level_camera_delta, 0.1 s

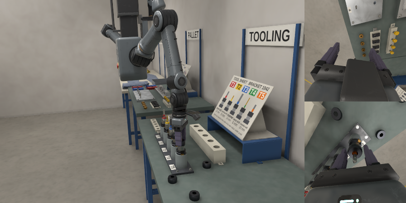R 112 478 1087, 1 100 -1, -42 0 -91, 51. L -156 337 2256, 0 100 0, 97 0 -24, 94. Base. Camera 1446, -1 25 97, 100 5 0

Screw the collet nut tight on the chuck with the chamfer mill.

R500500500500500501500
